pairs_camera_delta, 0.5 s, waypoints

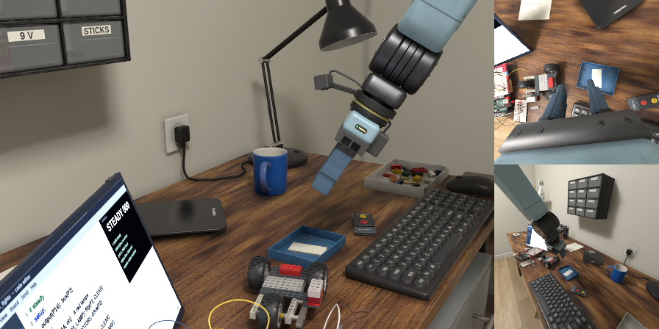R 123 26 862, -50 82 28, 22 -20 96, 40. Camera 1180, -3 -96 -29

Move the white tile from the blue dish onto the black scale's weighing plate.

position x=-6 y=+67 z=+70 rotation rx=+2.7 ry=+13.4 rz=-7.5
